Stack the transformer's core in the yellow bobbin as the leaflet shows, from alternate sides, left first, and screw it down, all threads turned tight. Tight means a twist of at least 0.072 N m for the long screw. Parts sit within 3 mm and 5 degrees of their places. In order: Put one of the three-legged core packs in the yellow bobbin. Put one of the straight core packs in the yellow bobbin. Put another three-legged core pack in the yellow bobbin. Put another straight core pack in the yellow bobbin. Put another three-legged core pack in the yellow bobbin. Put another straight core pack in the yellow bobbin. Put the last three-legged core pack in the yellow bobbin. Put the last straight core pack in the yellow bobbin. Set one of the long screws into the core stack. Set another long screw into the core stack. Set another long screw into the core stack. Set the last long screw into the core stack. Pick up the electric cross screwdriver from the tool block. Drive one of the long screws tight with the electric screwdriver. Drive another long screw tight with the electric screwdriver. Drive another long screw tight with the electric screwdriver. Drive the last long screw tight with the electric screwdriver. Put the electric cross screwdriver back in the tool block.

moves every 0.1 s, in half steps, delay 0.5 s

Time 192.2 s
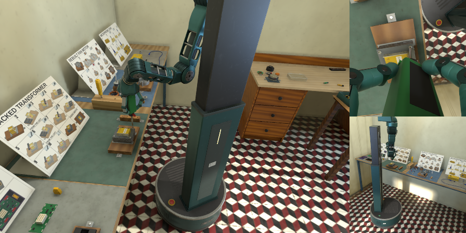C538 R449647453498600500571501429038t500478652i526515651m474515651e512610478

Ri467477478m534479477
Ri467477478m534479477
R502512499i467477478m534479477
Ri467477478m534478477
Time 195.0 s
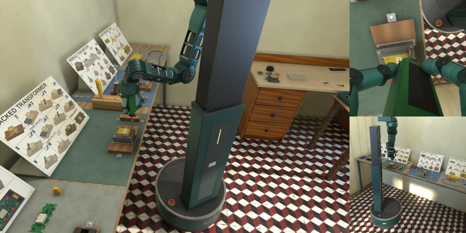C538 R449648453498600500572501431038t500478652i526515651m474515651e513610478

R502494501500492500500i467477478m534478477
R500486500500494500500i467477478m534478477
R499478502i467476478m534478477
R493472512501504502500i467476478m534478477
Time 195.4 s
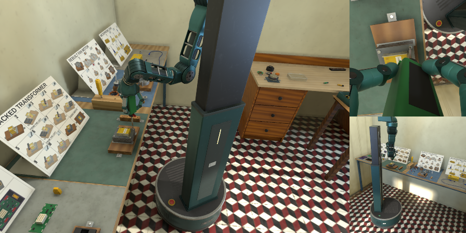C538 R449648453498600500574501432038t500478652i526515651m474515651e513610478

R483472530500508500500i467476478m534478477
R468480557500516500500i467476478m534478477
R455488583500526500500i467476478m534479477
R446494598500538500500i467476478m534479477
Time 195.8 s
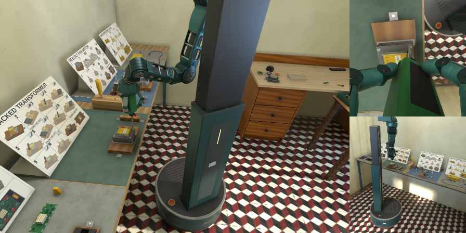C538 R449646453498600500577502436038t500478652i526515651m474515651e514611479

R444494603500544500500i467476478m534479477
R444496603500550500500i467476478m534479477
R445494602502552499500i467476478m534479477
R445494600502554499500i467476478m534479477
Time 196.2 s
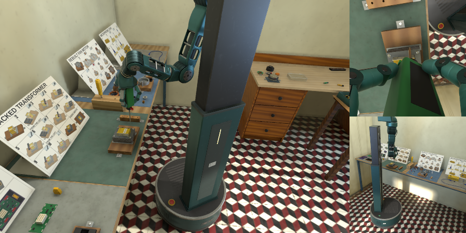C538 R445642461498600500571502430038t500478652i526515651m474515651e511610480

R443494601502552501500i467476478m534479477
R444494603502550501500i467476478m534479477
R445492600501546502500i467476478m534479477
R449492593501538502500i467476478m534479477
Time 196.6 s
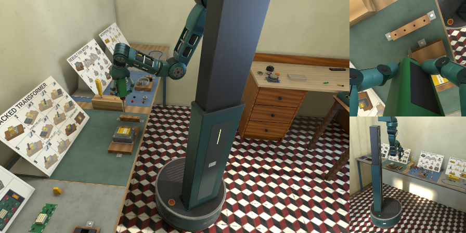C538 R433641482498600500545501411038t500478652i526515651m474515651e502608483

R456496581501528502500i467476478m534479477
R470506556502516499500i467476477m534479477
R484516531i467476477m534479477
R493512512i467476478m534479477
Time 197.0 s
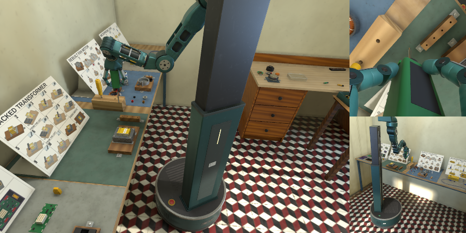C538 R421641504499600502509502400038t500478652i526515651m474515651e489602489

R499502502501500502500i467476478m534479477
Ri467476477m534479477
Ri467476477m534479477
R500500500i467476477m533479477
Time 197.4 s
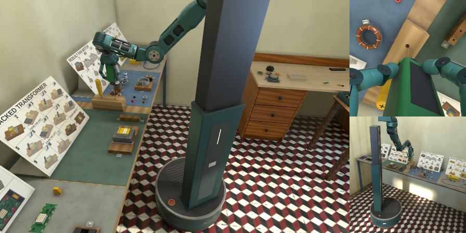C538 R413642519500600502492502400038t500478652i526515651m474515651e477594496

R500512500498500501500i467476477m533479477
R500526500i467476477m533479477
R502536499498500499500i467476477m533479477
R502544499i467476477m533479477
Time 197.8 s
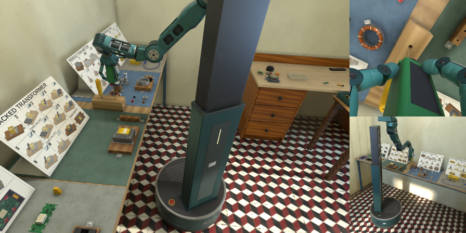C538 R412643519499600502492502400038t500478652i526515651m474515651e477593497

R500550500i467476477m533479477
R500552500i467476477m533479477
R500544500i467476477m533479477
R500532500i467476477m533479477
